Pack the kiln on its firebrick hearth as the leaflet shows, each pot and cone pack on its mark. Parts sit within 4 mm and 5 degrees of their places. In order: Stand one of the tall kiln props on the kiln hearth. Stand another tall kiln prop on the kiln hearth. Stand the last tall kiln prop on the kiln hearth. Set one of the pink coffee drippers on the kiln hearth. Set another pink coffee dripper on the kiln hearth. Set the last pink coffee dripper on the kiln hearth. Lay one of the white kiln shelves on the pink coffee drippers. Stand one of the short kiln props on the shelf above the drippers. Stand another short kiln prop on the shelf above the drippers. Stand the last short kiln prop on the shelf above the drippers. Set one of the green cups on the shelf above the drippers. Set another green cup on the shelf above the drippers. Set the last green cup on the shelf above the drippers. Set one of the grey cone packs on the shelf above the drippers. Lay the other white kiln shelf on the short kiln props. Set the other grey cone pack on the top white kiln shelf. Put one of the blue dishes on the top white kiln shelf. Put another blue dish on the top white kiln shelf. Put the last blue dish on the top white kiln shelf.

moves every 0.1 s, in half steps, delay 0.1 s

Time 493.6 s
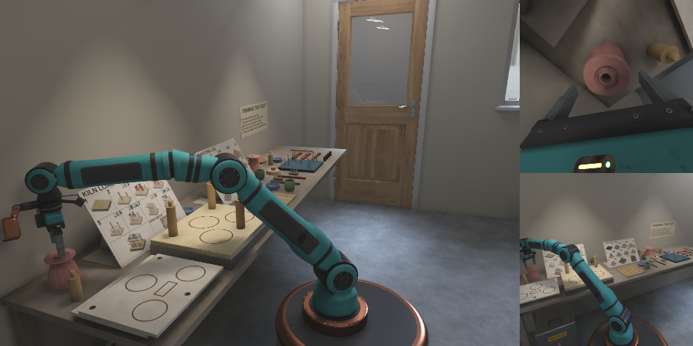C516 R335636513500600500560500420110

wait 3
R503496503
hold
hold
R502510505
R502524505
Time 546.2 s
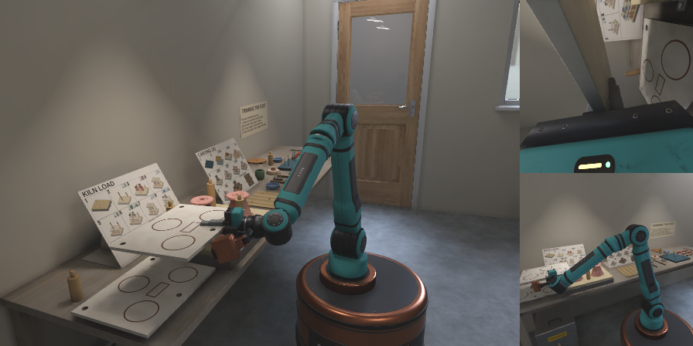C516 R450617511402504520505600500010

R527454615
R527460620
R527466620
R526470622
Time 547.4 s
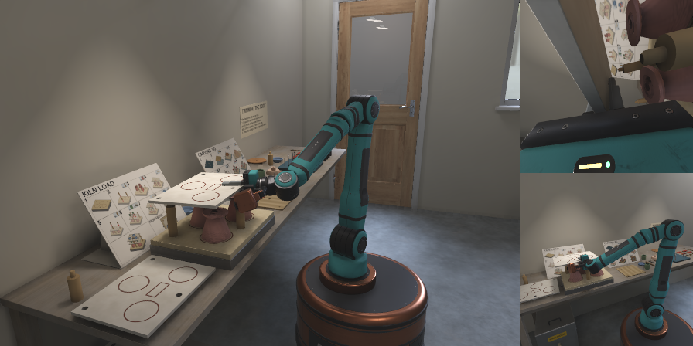C516 R462605570402504520504600500010

R518494585
R516508571
R513520550
R508526530
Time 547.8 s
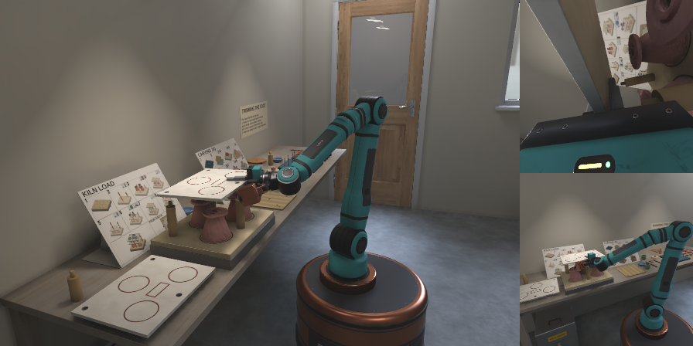C516 R464606584402504520504600500010

R504526515
R502520505
hold
hold
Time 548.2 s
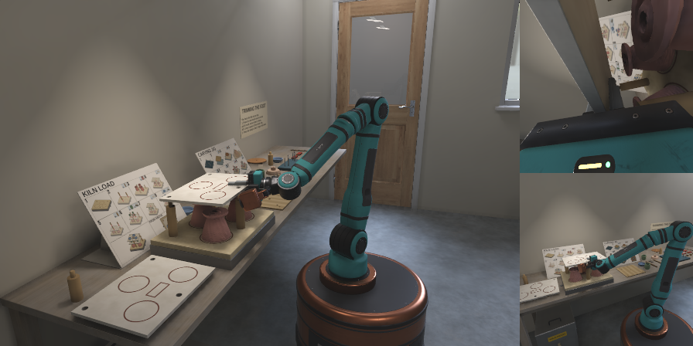C516 R465612587402504521504600500010

R502492501
hold
R502490501501500513500
hold
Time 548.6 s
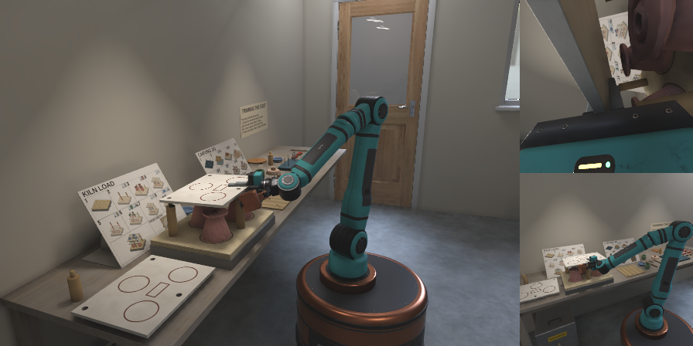C516 R465613587402504521504600500010

R504488502502500516500
hold
hold
hold
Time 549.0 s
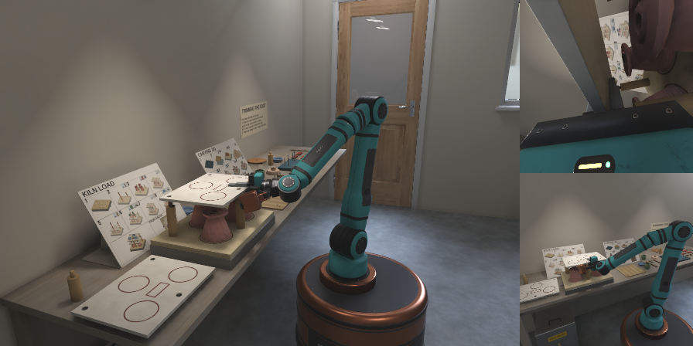C516 R465612587402501521501600500010

R502498501501500512500
R502508501502500514500
R502516501
R502518501
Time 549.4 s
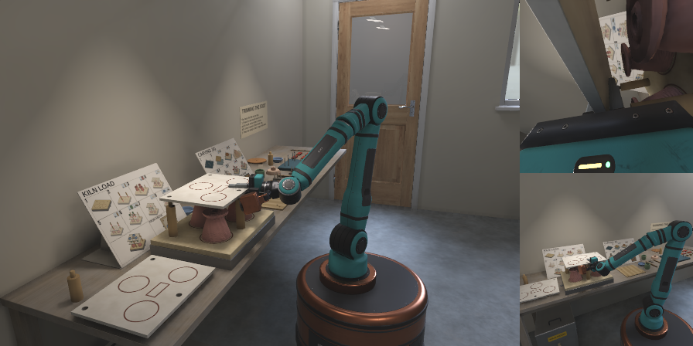C516 R465614587402499520499600500010

R504516502500500509500
R502514501
R502510501
R501506503
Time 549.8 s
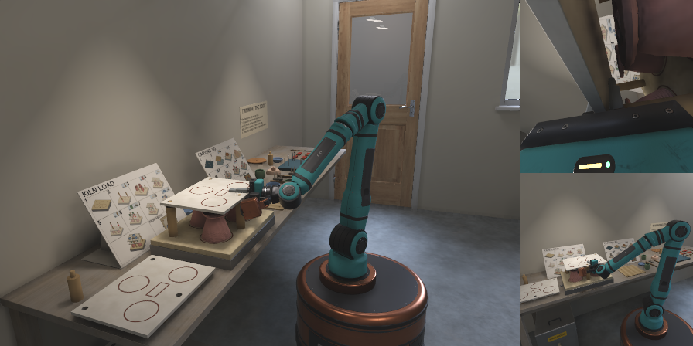C516 R465619586402499520499600500010

R501500503
hold
hold
hold
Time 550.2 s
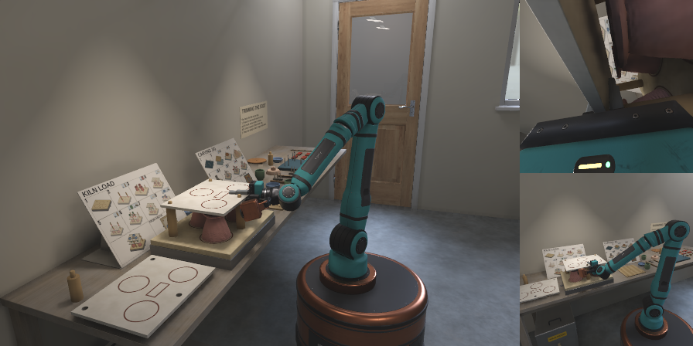C516 R465620586402499520499600500010

R502498501501500503513
hold
R504500502
hold
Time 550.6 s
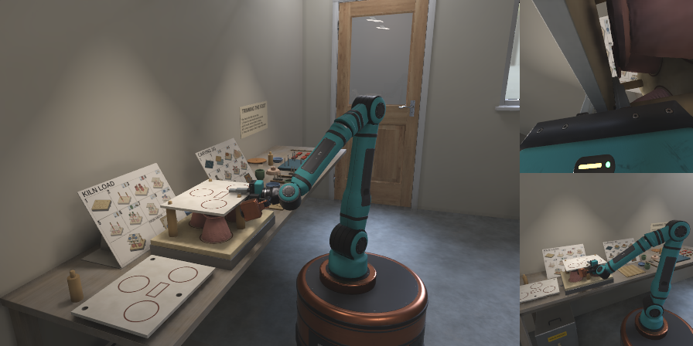C516 R465620586402500520500600500023

R502500501
hold
hold
hold
hold
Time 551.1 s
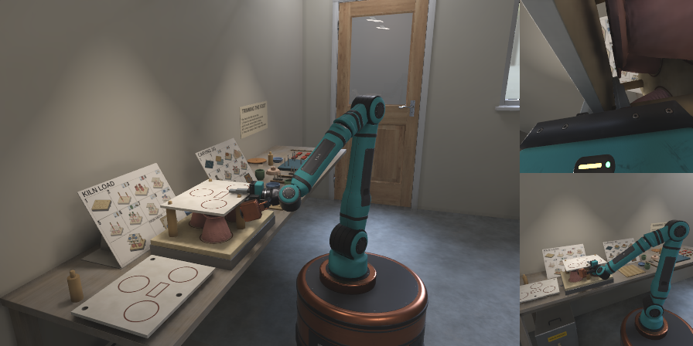C516 R465620586402498520498600500023

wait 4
R517500497
R534500493
R558500489
R576498486
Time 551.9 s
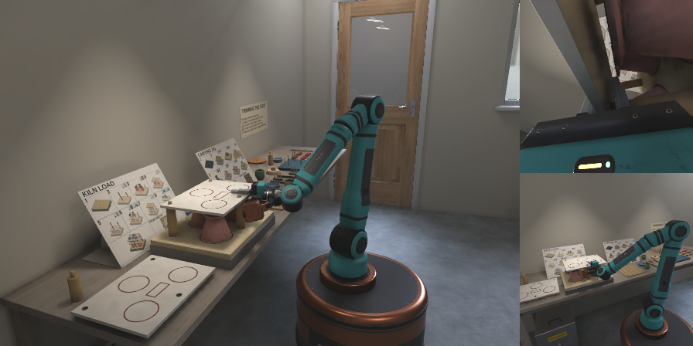C516 R468621586402498520498600500023

R589498483
R594498481
R589492479
R575484475499500497500
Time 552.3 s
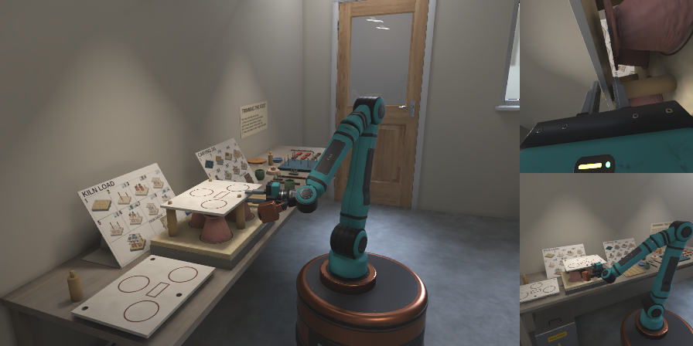C516 R483621583402498520498600500023

R547464464495500496500
R517444453491500491500
R482424443484500486500
R452418436474502479539
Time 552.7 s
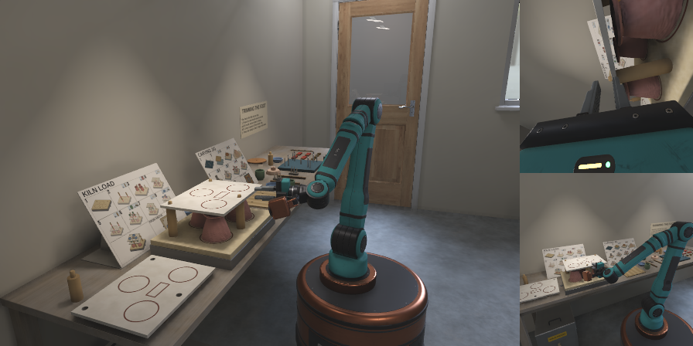C516 R490615577402502520501600497023

R421426438463504470500
R399442441454506461500
R382466451447510456500
R375484456445514453500
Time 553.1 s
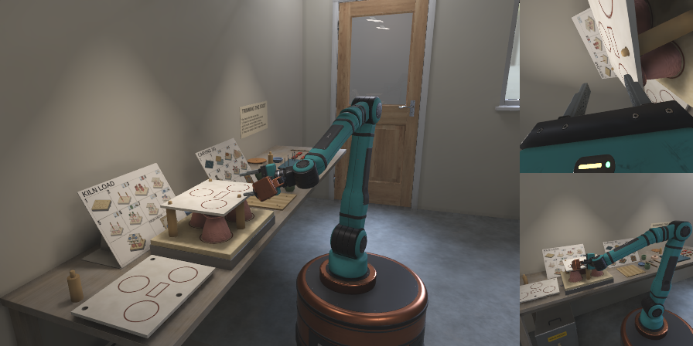C516 R476603567405524520519595476062

R370500463444520450500
R369508465444522448500
R370512467447526447500
R369514469449530448500
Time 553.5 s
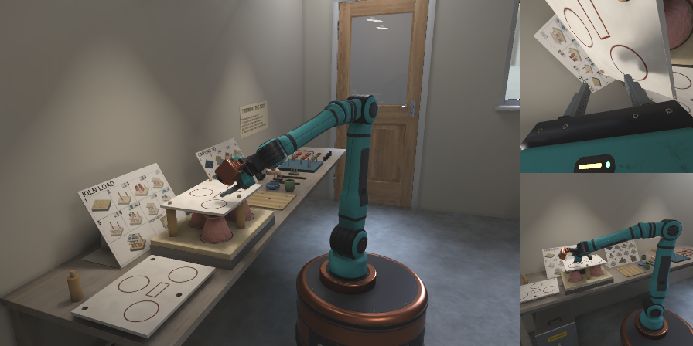C516 R454604560419556518539573445062

R371516470451536447500
R371516470454538446500
R374516469459540446500
R375514470463542446500
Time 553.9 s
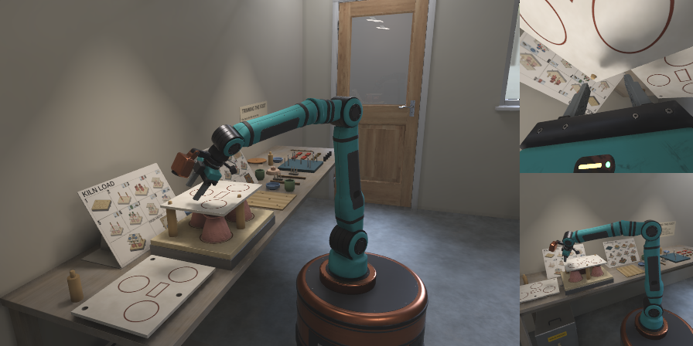C516 R432606555445582512543541420062

R377514471468544446500
R379512471472544446500
R381510472478540451500
R382508475482536457500
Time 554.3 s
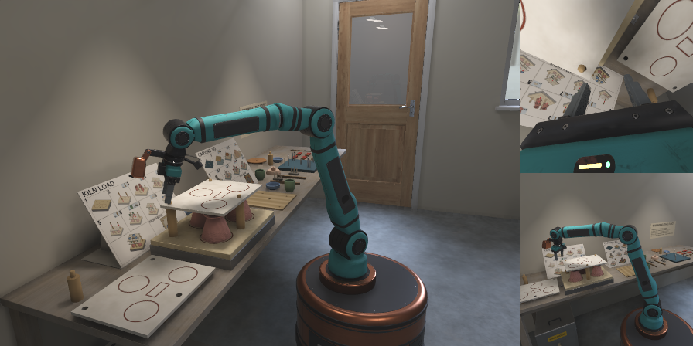C516 R411609549476597505529512405062

R385508477489528466500
R394506478492522474500
R408506480497514483500
R422502484498508490500
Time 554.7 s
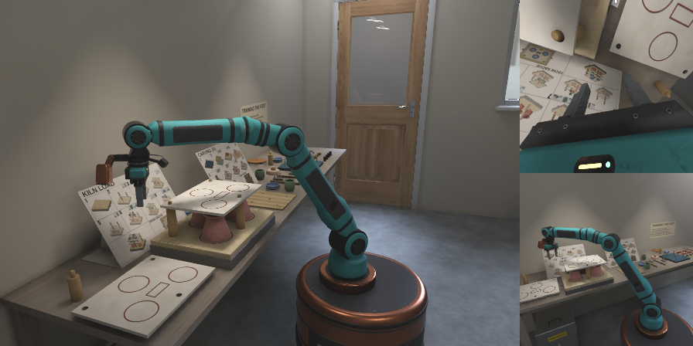C516 R392611545497600501514501401062

R441500491
R457500494
R476500496500500500500
hold
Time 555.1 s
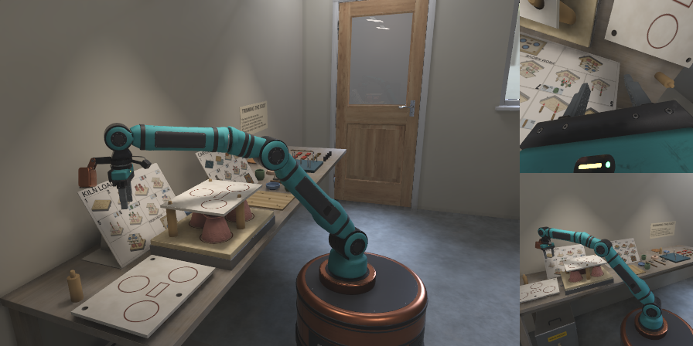C516 R381611543500600500512500401062

hold
hold
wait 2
B501502500
B504509500
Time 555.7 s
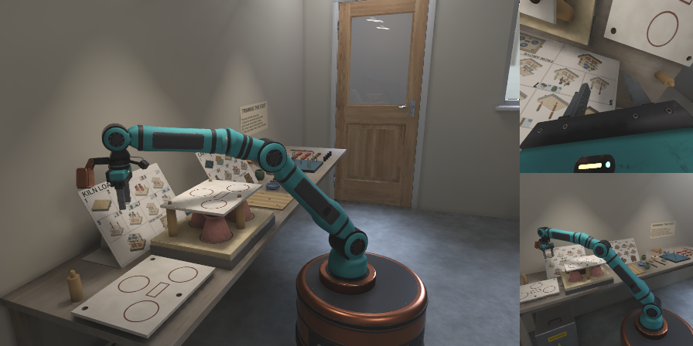C516 R380612542500600500512500401062

R502496501 B509521500
B515535500
B520546501
B524554501
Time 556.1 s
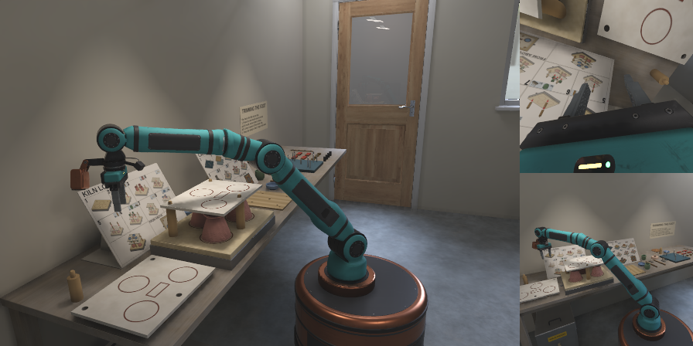C516 R377611535500600500512500401062

B527559501
B528562500
B527561501
B524556501
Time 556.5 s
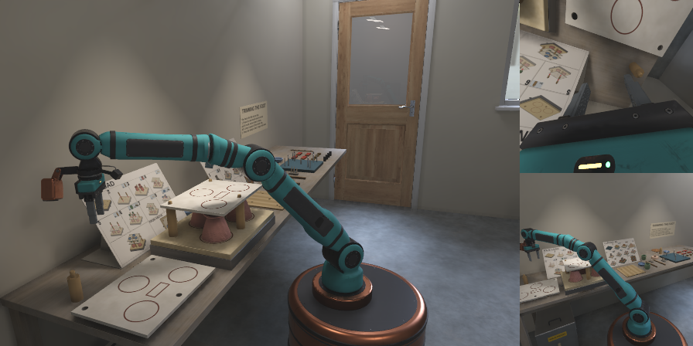C516 R367612511500600500512500401062

B521549501
B517539500
B512527500
B506514500
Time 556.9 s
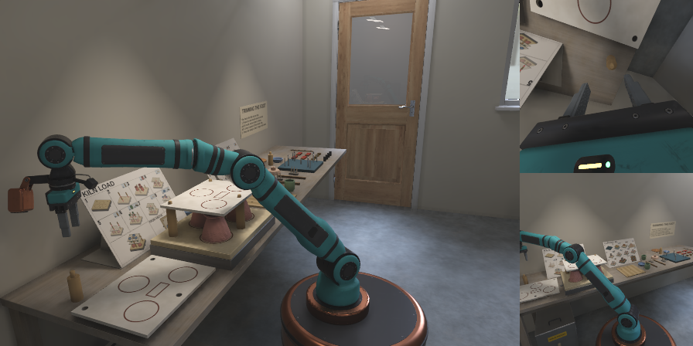C516 R358612491500600500512500401062

hold
hold
hold
hold
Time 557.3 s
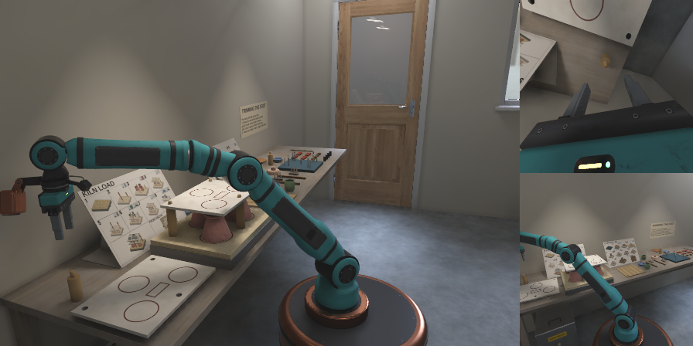C516 R357611488500600500512500401062

hold
hold
R501510503
R500524504
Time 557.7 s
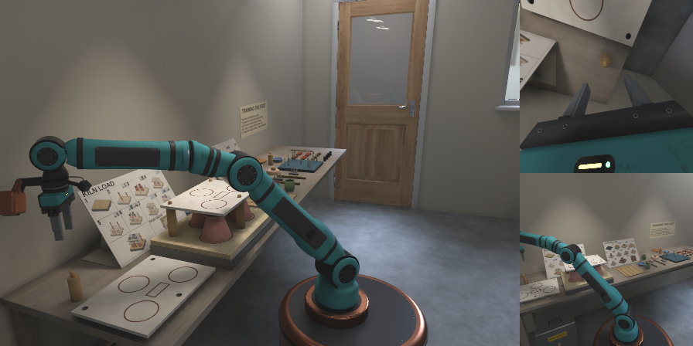C516 R357612487500600500512500401062

R500548504
R499562506
R499576506
R499582508
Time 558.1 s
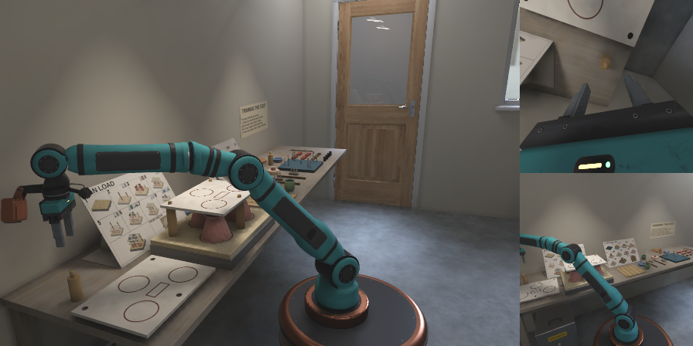C516 R356618488500600500512500401062

R499578506
R502566505
R503550503
R503534503
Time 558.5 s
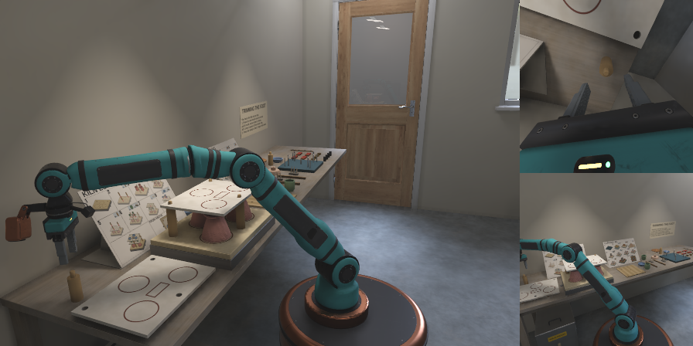C516 R356632489500600500512500401062

R502518501
hold
R502498501
hold
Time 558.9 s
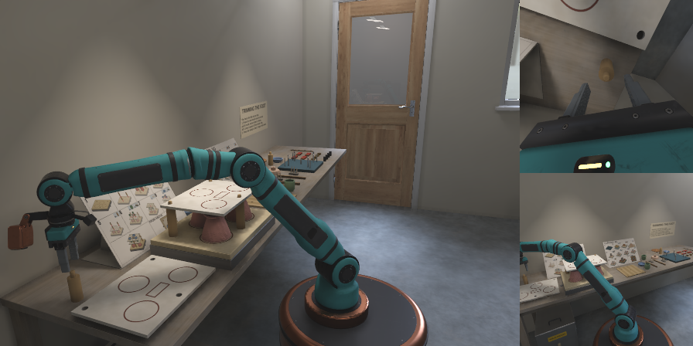C516 R356637489500600500512500401062

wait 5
R503508503
R503524503
R503546503
R502562501
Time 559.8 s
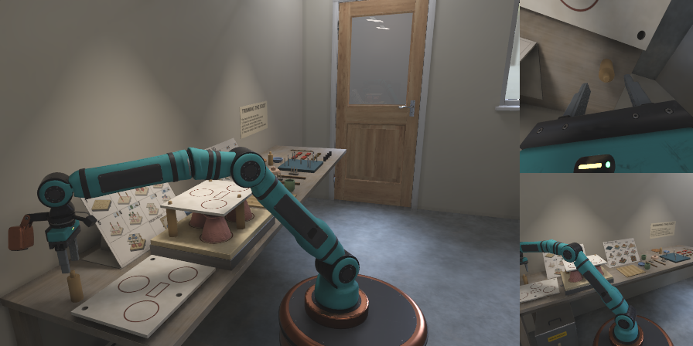C516 R356638489500600500512500401062

R502568501
R502566501
R503552503
R501538503
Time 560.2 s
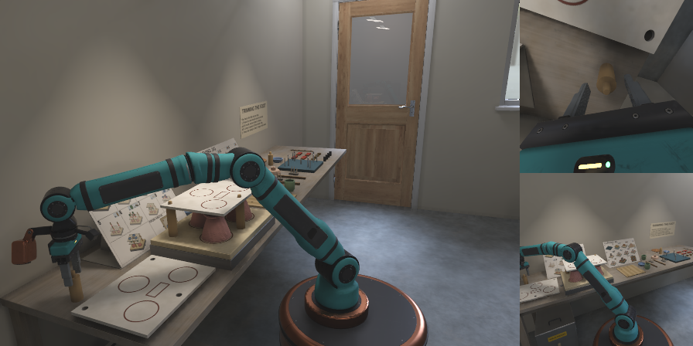C516 R356650489500600500512500401062

R501520503
R502508501
hold
hold
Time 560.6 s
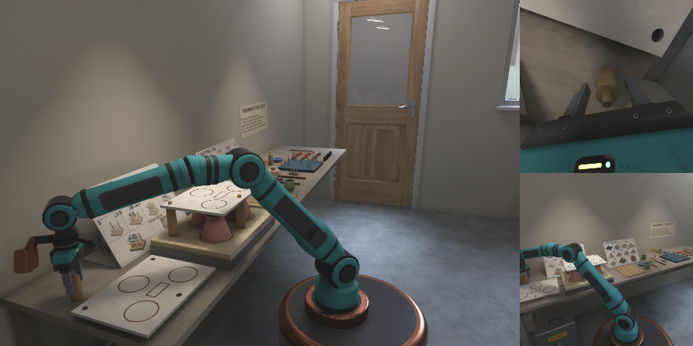C516 R356655489500600500512500401062

R502496501500502500460
R501496503500502500460
R501498503500500500460
R501496503500500500464
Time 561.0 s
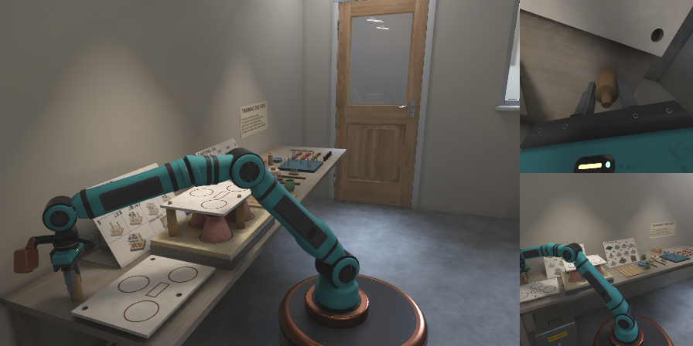C516 R356655489500600500511500401034

hold
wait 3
R504482502
R505466504
R510442511
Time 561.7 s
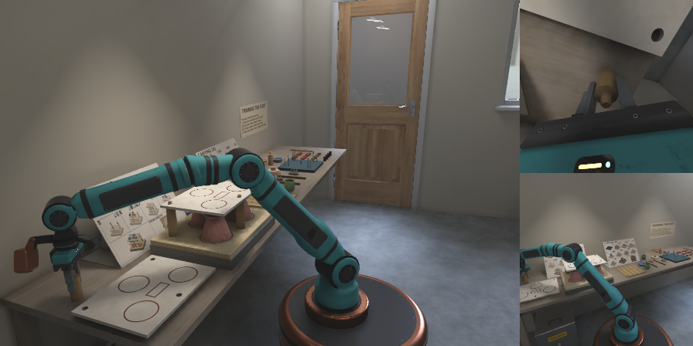C516 R356654489500600500512500401033

R520426524
R538416548
R554412570
R567414590
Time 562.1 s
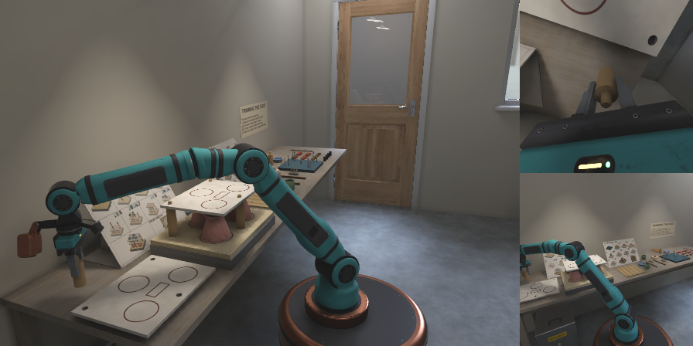C516 R360643493500600500512500401033

R574418597
R578420599
R577422601500502500500
R577422601
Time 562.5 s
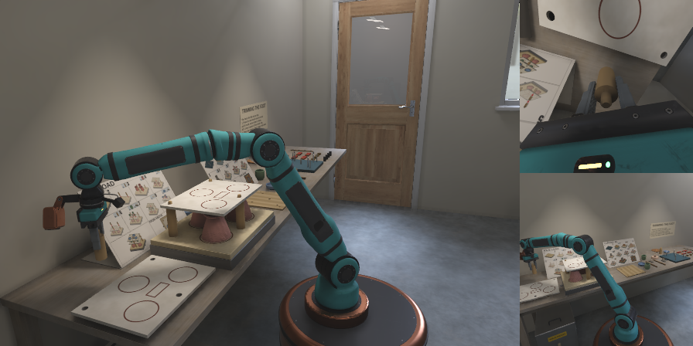C516 R372630509500600500512500401033

R577424601
R577424601
R577424601
R579426602
